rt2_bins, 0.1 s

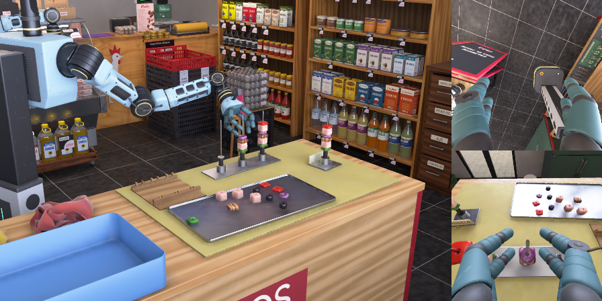R 462 -615 162, -26 -72 -65, -94 34 0, 39, tips 19 -28 131, 19 28 131, -19 28 131, -19 -28 131. L 419 341 303, 0 0 -100, 0 -100 0, 112, tips 19 66 131, 19 -66 131, -19 -66 131, -19 66 131. Base. Camera -1122 -1576 751, 79 52 -34, 55 -84 0

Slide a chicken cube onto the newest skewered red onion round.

0 128 127 141 128 128 128 165 128 128 128 128 128 128 128 128 128 128 128 128 128 128 128 128 128 128 0 128 128 128 128 128 128 128 128 128 128 128 128 128 128 128
